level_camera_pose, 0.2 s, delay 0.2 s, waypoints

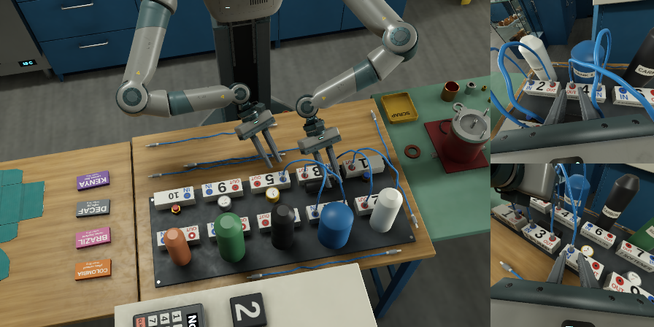R 26 1424 917, 42 67 -61, -81 -3 -59, 28. L 216 1402 820, 32 64 -70, -91 0 -41, 29. Base. Camera 2326, -4 84 54, 100 5 0
R507856479542567439419497441028 L554850455532564430409500459029 B500500500

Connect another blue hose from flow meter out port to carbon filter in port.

R500853484539574445425491435028 L548838468532564430409500458029 B499499500
